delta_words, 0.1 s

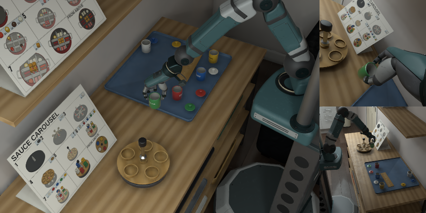R -19 1276 1259, 0 100 1, -100 0 0, 27, tips 15 17 124, 15 75 125, 7 45 63. Base. Camera 1473, 0 73 69, 100 0 0

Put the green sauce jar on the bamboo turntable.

R left 15 down 21 near 54 ccw 5 close 16t501512498i501488498m500500500 B500500500
